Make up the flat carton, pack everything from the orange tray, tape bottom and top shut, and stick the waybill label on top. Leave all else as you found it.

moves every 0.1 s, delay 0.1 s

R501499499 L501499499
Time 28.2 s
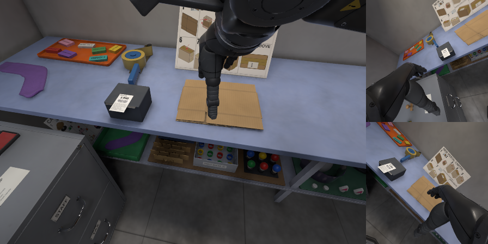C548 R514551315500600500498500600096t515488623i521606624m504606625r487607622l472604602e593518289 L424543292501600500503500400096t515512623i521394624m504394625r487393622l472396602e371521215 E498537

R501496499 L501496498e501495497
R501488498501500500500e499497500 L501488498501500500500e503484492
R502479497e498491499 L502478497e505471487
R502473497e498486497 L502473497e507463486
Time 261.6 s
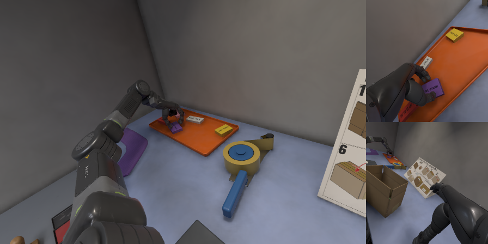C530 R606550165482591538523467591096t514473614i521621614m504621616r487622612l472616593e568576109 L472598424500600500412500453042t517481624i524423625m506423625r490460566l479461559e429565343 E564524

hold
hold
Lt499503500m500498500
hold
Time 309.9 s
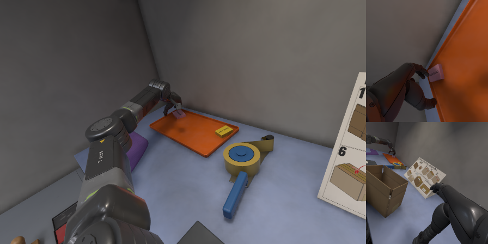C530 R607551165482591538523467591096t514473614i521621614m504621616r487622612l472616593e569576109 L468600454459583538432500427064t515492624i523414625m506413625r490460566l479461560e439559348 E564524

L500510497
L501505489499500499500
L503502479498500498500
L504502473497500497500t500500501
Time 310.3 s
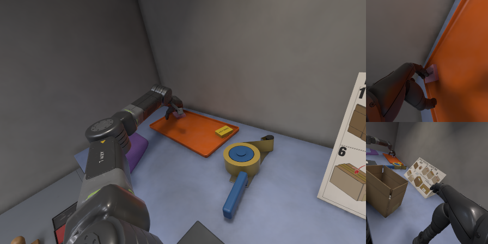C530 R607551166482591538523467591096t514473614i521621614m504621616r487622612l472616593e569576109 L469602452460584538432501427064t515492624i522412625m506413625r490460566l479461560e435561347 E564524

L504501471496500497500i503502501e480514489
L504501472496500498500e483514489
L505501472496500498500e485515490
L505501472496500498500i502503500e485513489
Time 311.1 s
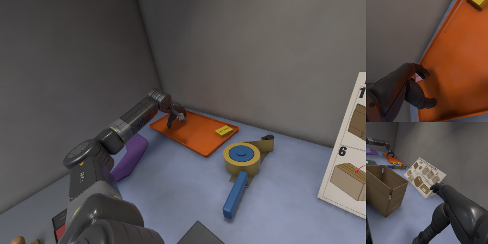C530 R607551165482591538523467591096t514473614i521621614m504621616r487622612l472616593e569576109 L473603429467589531432501427064t515492625i524414626m506413625r490460566l479461560e421571338 E564524

L505498475496500497500
L504491485496502496500
L503484496494505495500t500501500
L504483503491508493500
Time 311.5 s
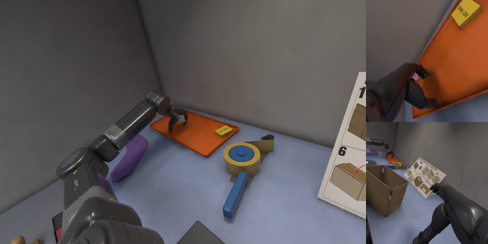C530 R607551165482591538523467591096t514473614i521621614m504621616r487622612l472616593e569576109 L475601421472592527430500428064t515493625i524414626m506413625r490460566l479461560e419572336 E564524

L508486506489510491500
L511489508487511490500
L513491509486512489500
L514492509486512489500
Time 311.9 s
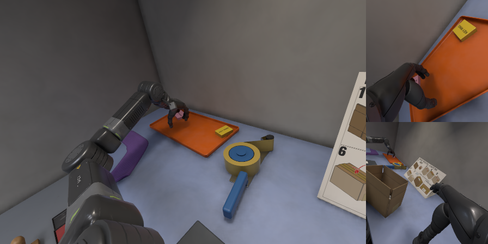C530 R607551165482591538523467591096t514473614i521621614m504621616r487622612l472616593e569576109 L479596423487598514421498439064t515493625i524414626m506413625r490460566l479461560e426567341 E564524

L513492508487512489500
L509493505492508492500
hold
hold
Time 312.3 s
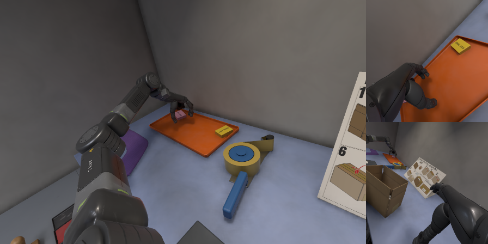C530 R607551165482591538523467591096t514473614i521621614m504621616r487622612l472616593e568576109 L484594425500600500413501450064t515493625i524414626m506413625r490460566l479461560e433561345 E564524

hold
hold
L492499513506495506500
L483500527513490511500
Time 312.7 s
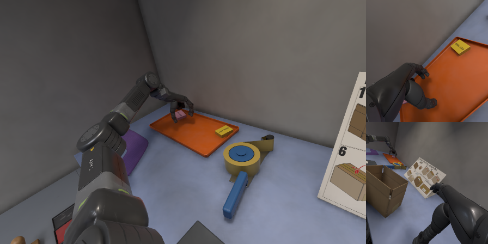C530 R607551165482591538523467591096t514473614i521621614m504621616r487622612l472616593e569576109 L482594427498600503414500448064t515493625i524414626m506413625r490460566l479461560e433561346 E564524

L479501535517488514500
L479502535517488514500
L481502533516489513500
L482503530515490512500
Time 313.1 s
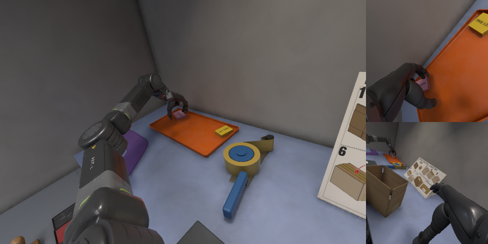C530 R607551165482591538523467591096t514473614i521621614m504621616r487622612l472616593e569576109 L474595442477595523424498435064t515493625i524414626m506413625r490460566l479461560e436560347 E564524

L485505526513491510500
L487507521510493508500
L492510514507495505500
L495512507504497503500
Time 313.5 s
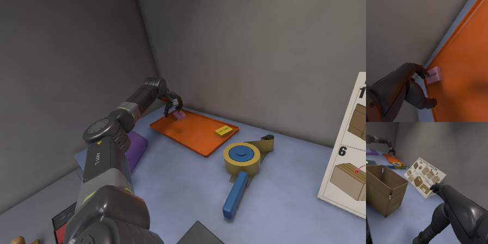C530 R607551165482591538523467591096t514473614i521621614m504621616r487622612l472616593e569576109 L469597451465588532431499428065t515493625i524414626m506413625r490460566l479461560e438559348 E564524

L497513502
L499513499501500501500
L501508494
L501506489i501499500
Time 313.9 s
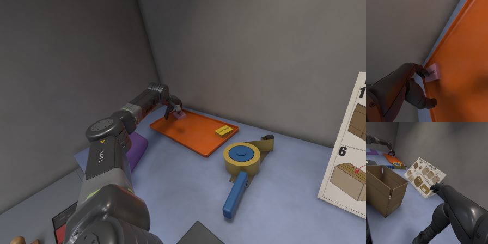C530 R607551166482591538523467591096t514473614i521621614m504621616r487622612l472616593e568576109 L468602452463586535432501427065t515493625i521413625m506413625r490460566l479461560e437560348 E564524

L502505486498500500500i502500500
L502504485
L502504483498500500500
L502504482498500500500i503504501e488509493
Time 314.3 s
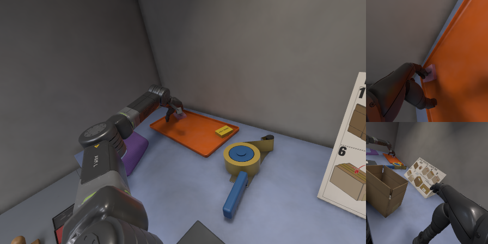C530 R607551166482591538523467591096t514473614i521621614m504621616r487622612l472616593e569576109 L469602446465587535432502426067t515493625i521410625m506413625r490460566l479461560e432562345 E564524

L502503481497500500500i503505501e489511492
L503503480i504506501
L503503479497500500500i504507501
L502504478i504507500
